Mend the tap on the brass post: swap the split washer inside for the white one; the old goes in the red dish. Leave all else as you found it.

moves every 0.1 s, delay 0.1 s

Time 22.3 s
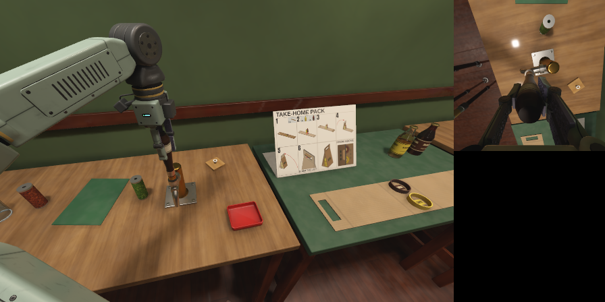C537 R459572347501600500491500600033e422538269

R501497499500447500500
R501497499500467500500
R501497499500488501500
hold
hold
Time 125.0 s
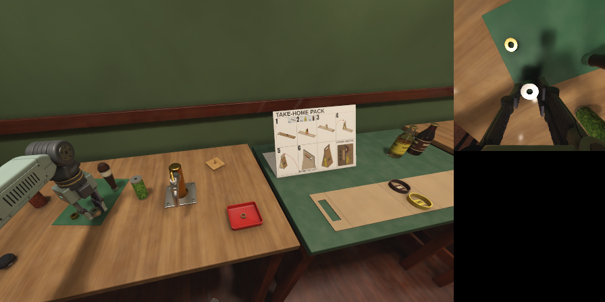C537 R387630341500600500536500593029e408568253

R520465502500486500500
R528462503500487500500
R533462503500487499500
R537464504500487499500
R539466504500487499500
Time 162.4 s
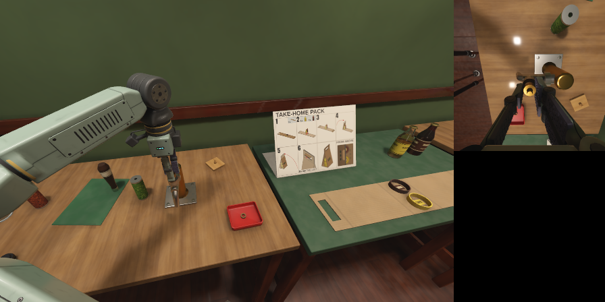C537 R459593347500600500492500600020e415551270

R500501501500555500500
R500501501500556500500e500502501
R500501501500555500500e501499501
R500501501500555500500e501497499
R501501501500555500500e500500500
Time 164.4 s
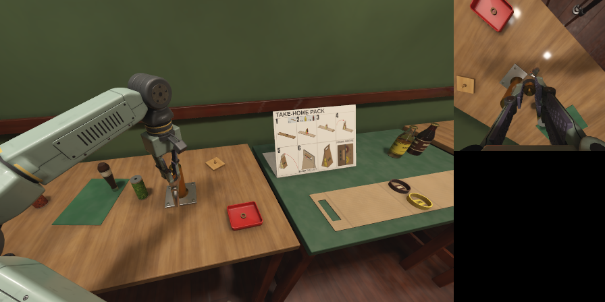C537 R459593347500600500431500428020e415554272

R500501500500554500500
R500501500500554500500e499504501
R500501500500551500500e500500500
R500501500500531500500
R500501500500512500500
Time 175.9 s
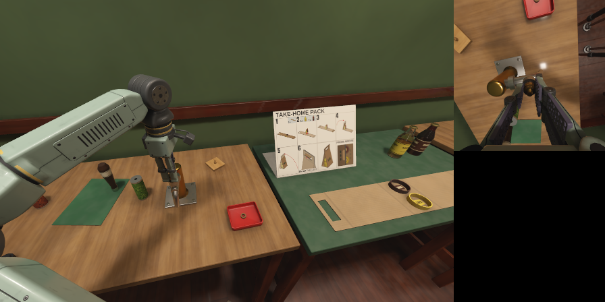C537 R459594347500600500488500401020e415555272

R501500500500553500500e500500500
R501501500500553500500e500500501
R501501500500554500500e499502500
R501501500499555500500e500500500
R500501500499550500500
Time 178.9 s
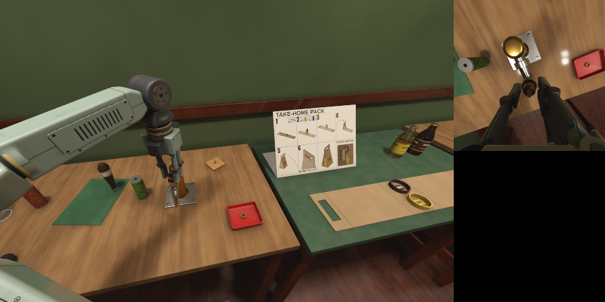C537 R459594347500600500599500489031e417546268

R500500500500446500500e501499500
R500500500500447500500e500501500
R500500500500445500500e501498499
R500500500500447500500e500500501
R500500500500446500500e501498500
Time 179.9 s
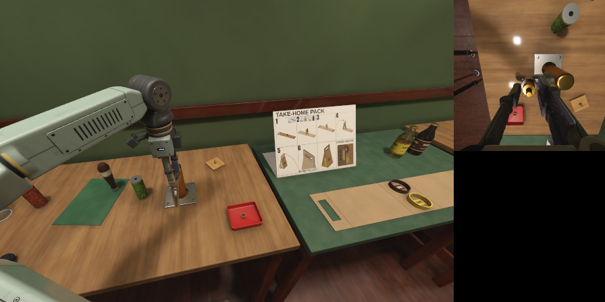C537 R459594347500600500472500596031e417546268

R500499500500469500500
R500500500500492500500
R500501500500521500500
R500501499500543500500
R500501500500554500500
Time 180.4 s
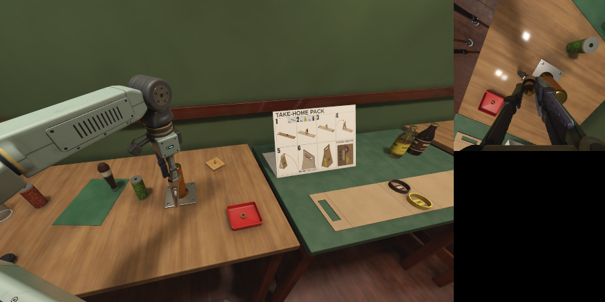C537 R459594347500600500441500581021e418544267

R500501500500556500500e493523509
R500501500500556500500
R500501500500556500500
R500501500500557500500e498508503
R500501500500556500500
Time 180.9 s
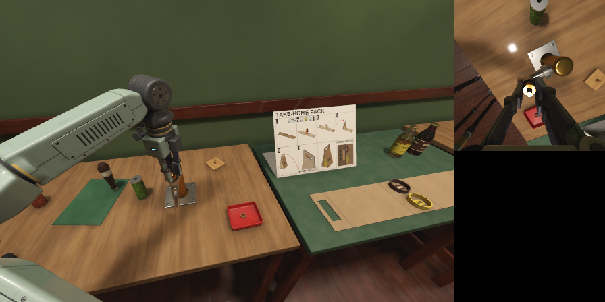C537 R459594347500600500536500593020e415554271

R500501500500557500500e500499499
R500501501500555500500
R500501501500556500500e501497499
R500501501500555500500e500499499
R500501501500556500500e501496499
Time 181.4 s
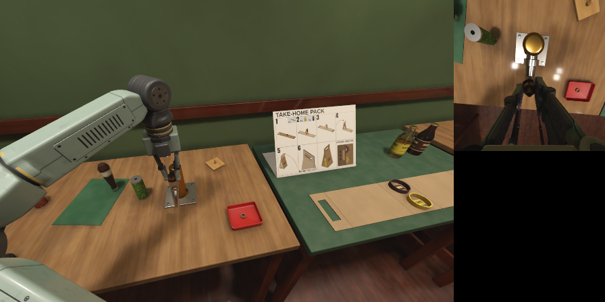C537 R459594347500600500598500519020e415555272

R500501501500555500500e500501501
R500501501500550500500
R500501501500541500500e500499500
R500501501500533500500
R500500501500527500500
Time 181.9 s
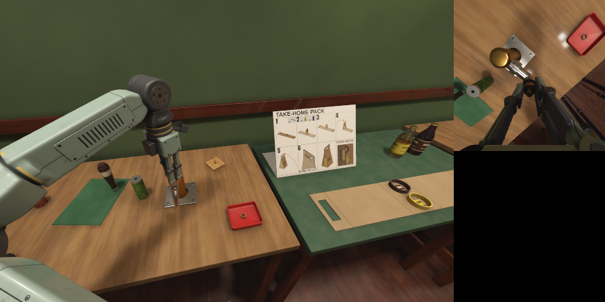C537 R459594347500600500575500433020e415555272

R500500501500522500500
R500500501500518500500e500502501
R500500501500515500500e501494497
R500500501500512500500e503488496
R500500501500507500500
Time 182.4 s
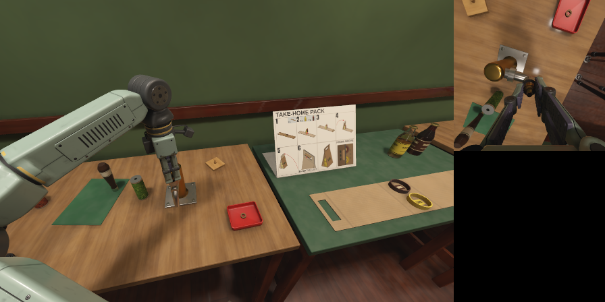C537 R459594347500600500544500410020e415555272

hold
hold
R500500500500500500500
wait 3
R500500500500500500510
hold
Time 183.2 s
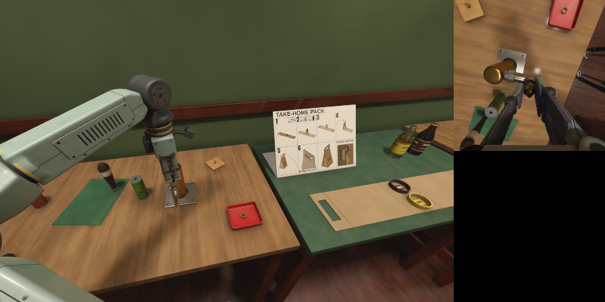C537 R459594347500600499540499408020e415553271

R499500500501501500500
hold
R500499500
R500497500500494500500
R500494500500486500500
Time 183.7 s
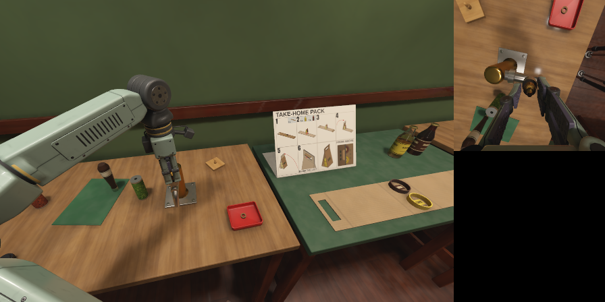C537 R459594347500600500540500408031e415554271

R500490500500481500500
R500486500500480500500
R500483500500480500500
R499484500500480500527
R494485502499480500500
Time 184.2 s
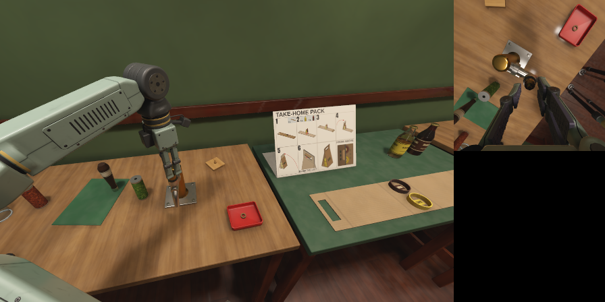C537 R459587347500600501568500427031e417547270

R486486505499480500500
R475490509500481500500
R463494513501480500500
R455500515500480500500
R451503516500480500500
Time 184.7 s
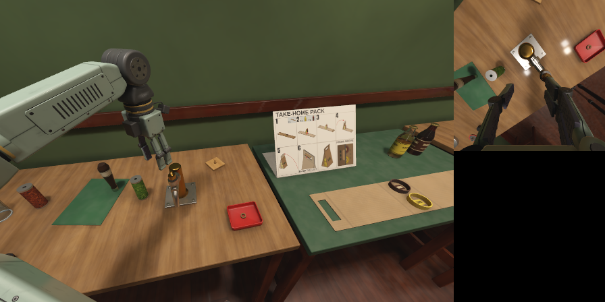C537 R446582352500600500590500457058e419543268

R451505517500481501500
R449507517500481501500
R451509517500481501500
R451510516501481501500
R450511517501480501500
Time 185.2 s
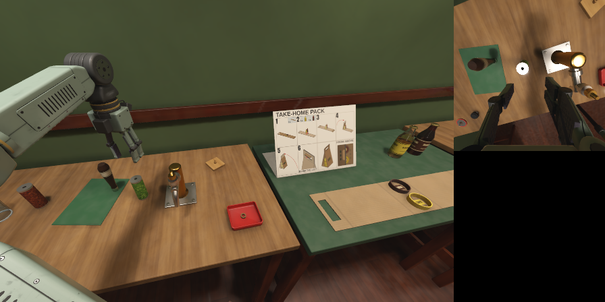C537 R420585361501600499600499491058e419545272

R450513517501480501500
R453515517500481501500
R454516516500481501500
R459517514500480501500
R467518512501480501500
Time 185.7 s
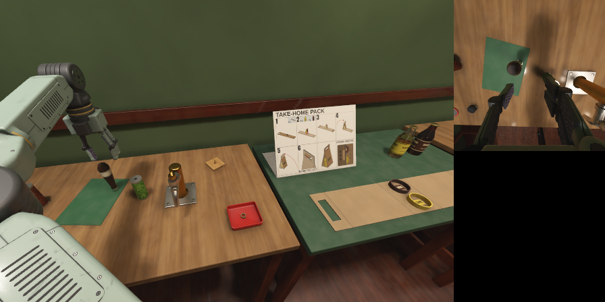C537 R394592369501600499596499527058e421551284

R478516509501480501500
R487514505500481501500
R494508502500488501500
R499503501500495501500
R500501500500499501500
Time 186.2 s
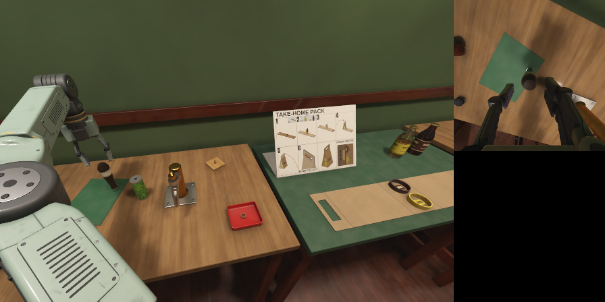C537 R386599372501600500584500554058e424556292

hold
hold
R501504500500497500500
R501510500500493500500
R500518500500491500500
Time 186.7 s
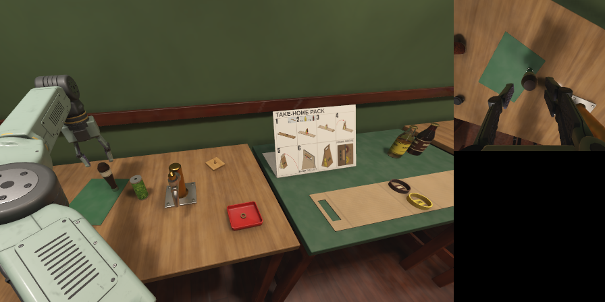C537 R386600372500600500582500557057e424556292

R500523500500491500500
R500526500500491500500
R500528500501490500500
R500525500500490500500
R500520499500491500500
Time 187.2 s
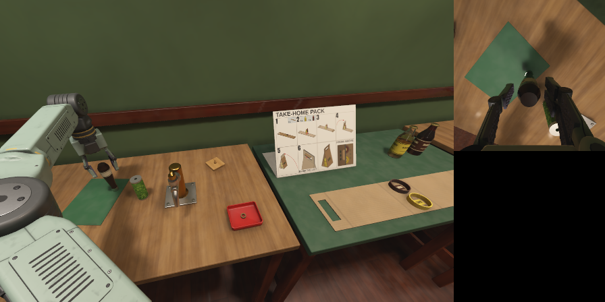C537 R386613372500600500571500571058e420561289

R500514500500494500500
R500509500
hold
R500501500
R499500500500500500460
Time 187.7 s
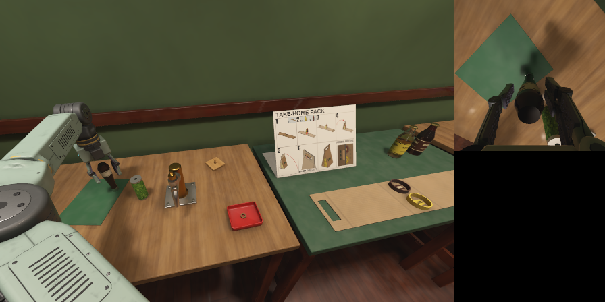C537 R386619372500600500566500576058e419564288

R500500500500500500460
R500500500500500500460
R500500500500500500460
R500500500500500500460
R500500500500500500465
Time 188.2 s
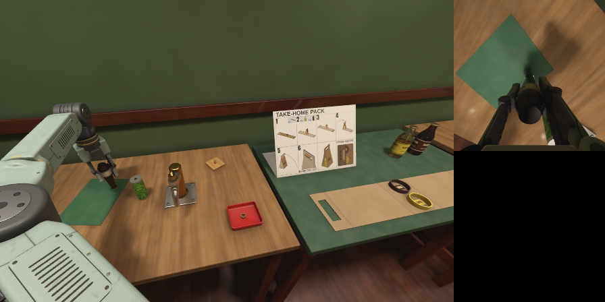C537 R386619372500600500565500576034e419564288

hold
hold
hold
hold
R500497500
R500494500500499500500
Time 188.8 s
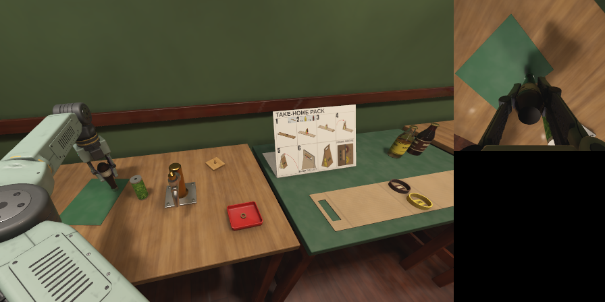C537 R386619372500600500565500576032e419564288

R501489500500494500500
R501485500500489500500
R502479500500486500500
R504475499500486500500
R510468496500486500500
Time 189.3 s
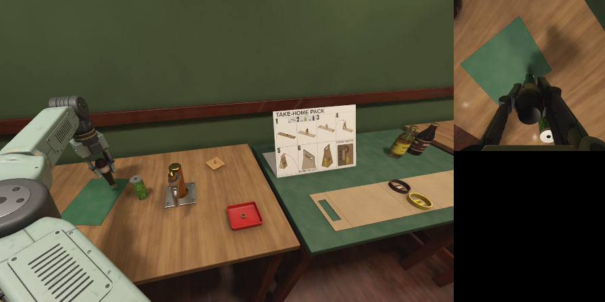C537 R386612372500600500555500584032e420561289

R517463494500486500500
R525460491500485500500
R532460489500485500500
R537463487500486499500
R540465486500486499500
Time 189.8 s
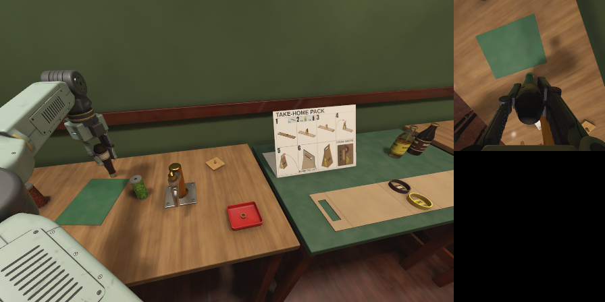C537 R397594368499600500531500595032e421549283

R541469486499486499500e503481484
R543471486499486499500e502487486
R544474485499486499500e502488487
R546475485500486499500e501492489
R547477484500486499500e501493491
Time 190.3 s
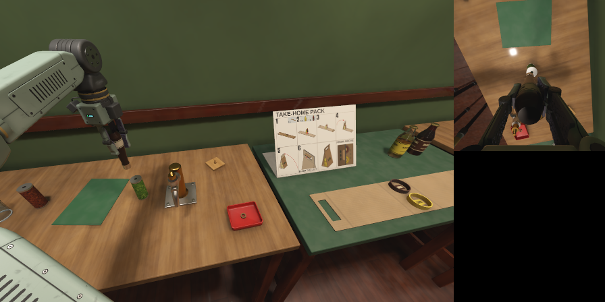C537 R419577361499600500505500600032e423539273

R548479484499485499500e500497495
R548481484499485499500e502494496
R548484485500486499500e502495498
R546488485500486499500e502498500
R541493487500486499500e503496500
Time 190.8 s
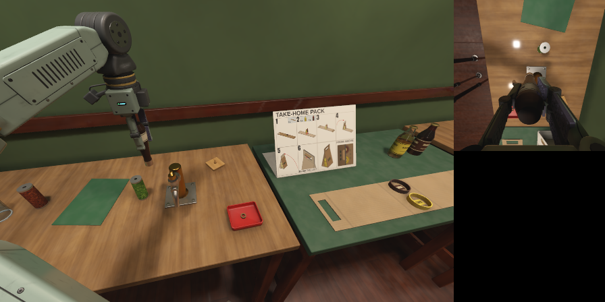C537 R444567352499600500478500598032e423536269

R531500490499486499500e504494498
R522506493499486499500
R511509496500486499500
R503507499500486500500e497503499
R500505500500491500500e494509504
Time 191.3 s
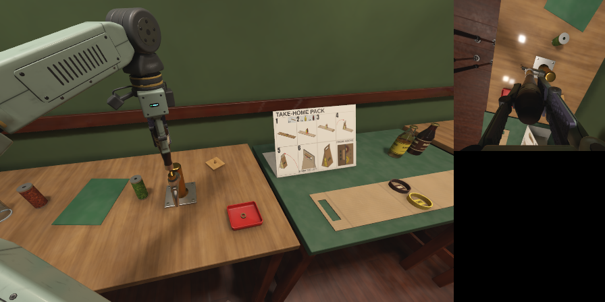C537 R459567347500600500454500589032e425533268

Re494511506
hold
hold
R500500500
hold
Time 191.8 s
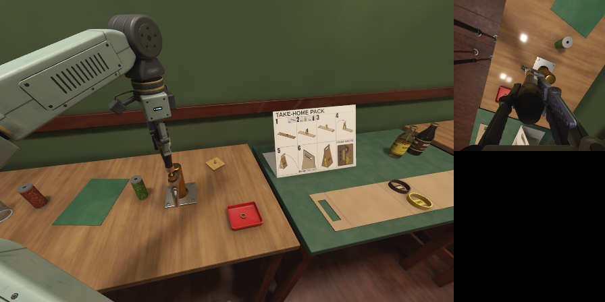C537 R459569347500600500447500585032e423536270

hold
R500501500
R500502500
R500503500
R500504500
R500504500
R500504500
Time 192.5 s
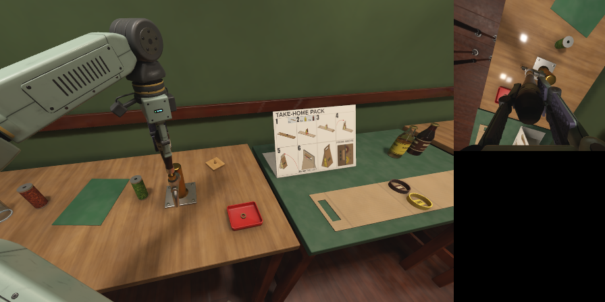C537 R459570347500600500447500585032e423537270

R500504500
R500504500
hold
hold
R500501500500508500500
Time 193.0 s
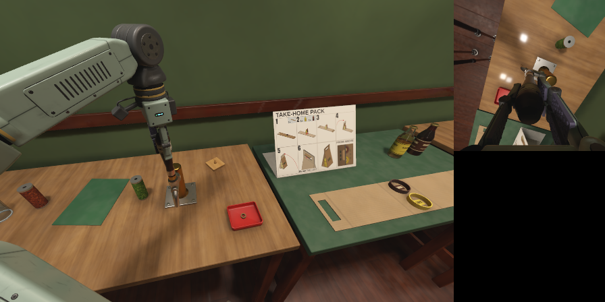C537 R459572347500600500447500585032e422538269

R500501500500518500500
R500501500500534500500
R500501500500549500500
R500501500500555499500
R500501500500557499500e496513506
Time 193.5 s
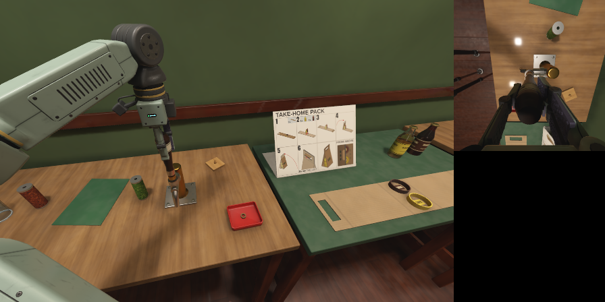C537 R459572347499600500490500599032e420542272

R500501500500556499500e499503501
R500501500500557499500e499503501
R500501500500557499500e499503501
R500501500500557499500e499505503
R500501500500557500500e499501499
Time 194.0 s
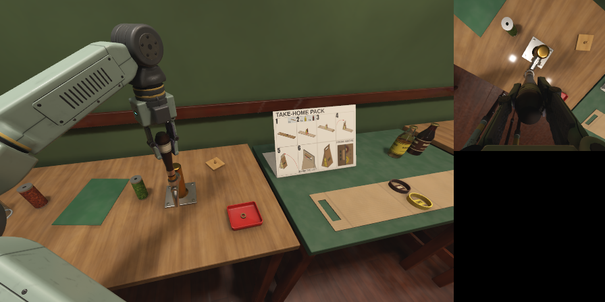C537 R458572347500600500580500560032e419546274

R500501500499556500500e500501501
R500501500499556500500e500500501
R500501500499556500500e500499500
R500501500499557500500e500501501
R500501500499556500500e501499500
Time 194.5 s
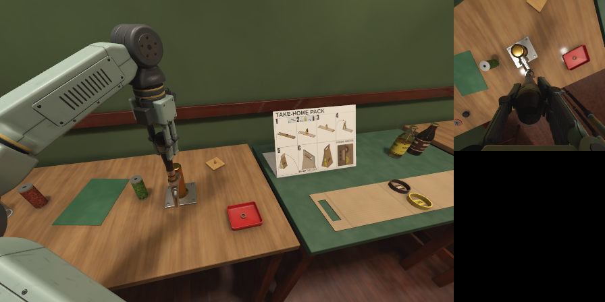C537 R459572347500600501592500461032e419546274

R500501500499556500500e501499501
R501501500499557500500e501499502
R501501500500557500500e500499499
R500501500500558500500e500501501
R500501500500556501500e501498500
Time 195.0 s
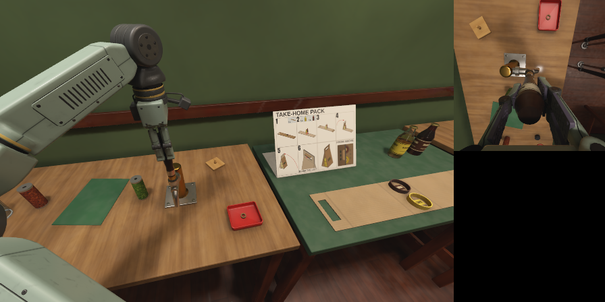C537 R459572347500600501513500401032e419546274

R500501500500557501500e500500501
R501501500500556501500e500500501
R501501500500557501500e501499500
R500501500500558500500e500500500
R500501500500557500500e500499499
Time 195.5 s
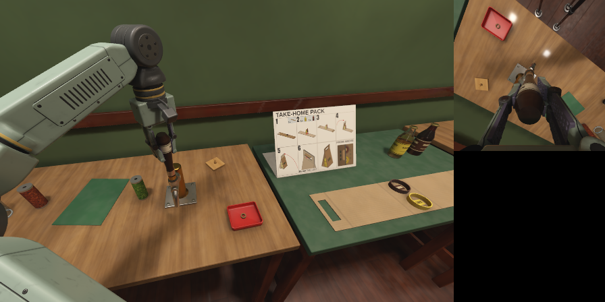C537 R459572347500600500422500437032e419546274

R500501500500557500500e499504502
R500501500500553500500
R501501500500535500500
hold
hold
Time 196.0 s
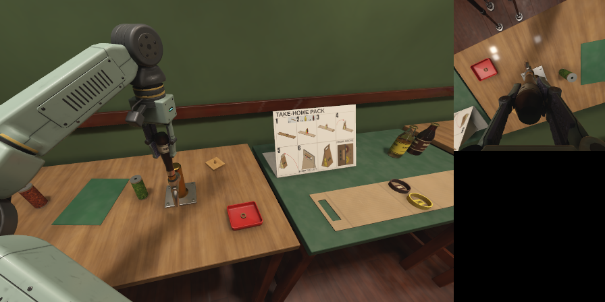C537 R459572347500600499403500523032e419549276

hold
R500501500500500500512
R500500500500496500500
R500500501501477500500
R500499500501456500500e504481488
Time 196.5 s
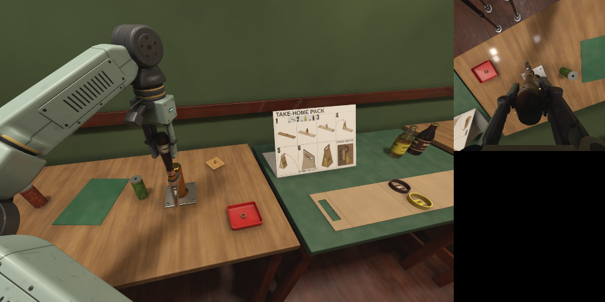C537 R459572347500600499403500523041e418549276

R500500500500445500500
R500499500500444500500
R500500500500445500500
R500500500500443500500e505486492
R500500500500444500500e501497498
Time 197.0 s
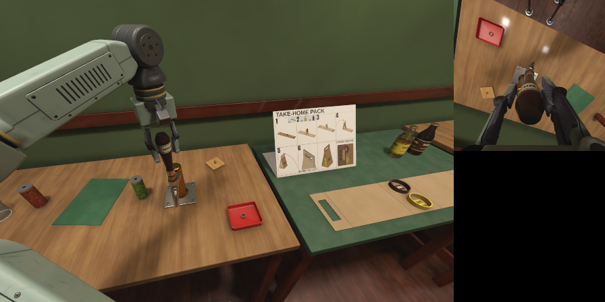C537 R459572347500600500423500437046e421539270

R500500500500444500500e500499499
R500500500500444500500e500501500
R500499500500443500500e501498498
R500500500501443500500e500499499
R500500500500443500500e500499499
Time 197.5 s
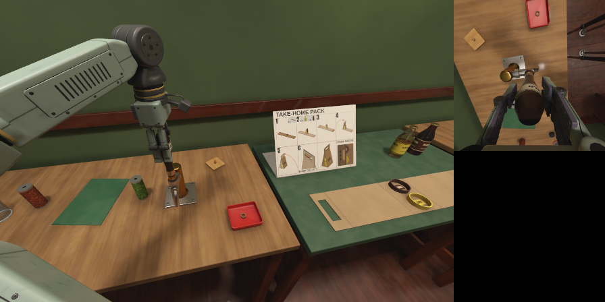C537 R459572347500600500513500401046e422538269

R500500500500444500500e500501500
R500500500500445500500e500501501
R500500500500445500500e499501501
R500500500500444500500e501498499
R500500500500443500500e501499501
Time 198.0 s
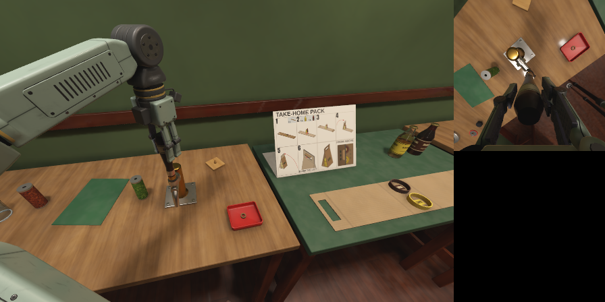C537 R459572347500600500592500460046e422538269

R500500500500445500500e499503501
R499500500500444500500e500500500
R500500500500443500500e500500500
R500500500500444500500e501498499
R500500500500445500500e500499500
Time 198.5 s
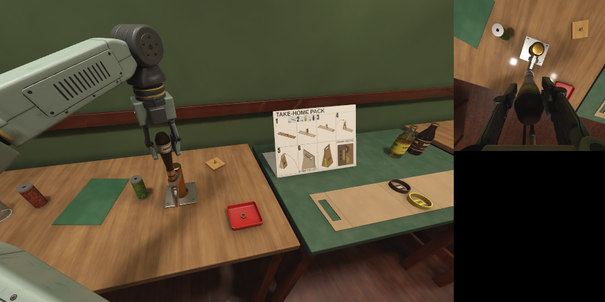C537 R459572347500600500581500559046e422537269

R500500500500445500500e499503502
R500500500500444500500e500500501
R500500500500443500500e501499500
R500499500500443500500e500499500
R500500500500444500500e501497498
